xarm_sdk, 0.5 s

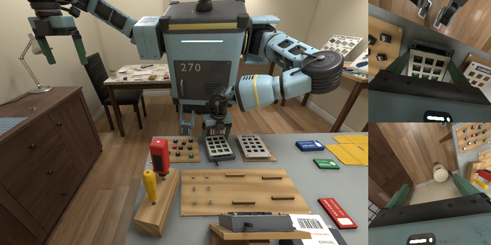R 407 -414 401, 0 0 -100, 0 100 0, 110. L 267 84 34, -10 -2 -99, -29 96 1, 96. Base. Camera 901 62 510, -83 -16 -53, -17 98 -3
right.set_servo_cartesian([407.3, -413.9, 401.5, 179.9, 0.0, -180.0])
right.set_gripper_position(850)
left.set_servo_cartesian([267.0, 84.5, 33.7, 179.5, -6.0, -163.0])
left.set_gripper_position(743)
base.move(0.0, 0.0, 0.0)

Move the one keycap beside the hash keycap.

left.set_servo_cartesian([267.2, 84.1, 33.7, 179.5, -6.0, -163.0])
left.set_gripper_position(850)
